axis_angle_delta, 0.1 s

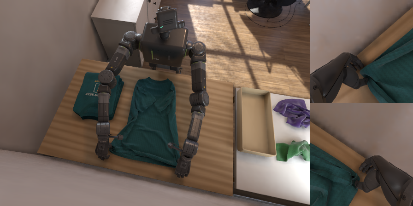R 776 -211 22, -3 0 -100, 100 -6 -3, 36, tips 15 21 124, 21 72 125, 4 72 125, -13 73 122, -27 75 110. L 774 235 19, -3 0 -100, -100 9 3, 36, tips 15 -21 124, 21 -72 125, 4 -72 125, -13 -72 121, -28 -75 109. Base. Camera 834 112 1070, -39 -9 -92, -21 98 -1

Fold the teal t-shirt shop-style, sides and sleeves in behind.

right position: 0.1 -0.1 0.0; rotation: -0.04 -0.99 -0.13 0.1; thumb: 0.0 0.0 0.0; index: 0.0 0.0 0.0; middle: 0.0 0.1 0.0; ring: -0.1 0.0 0.0; little: 0.0 0.0 0.0
left position: 0.1 -0.1 0.1; gripper: 3.6; thumb: 0.0 0.0 0.0; index: 0.0 0.0 0.0; middle: 0.0 -0.1 -0.1; ring: 0.0 0.0 0.0; little: 0.0 0.0 0.0
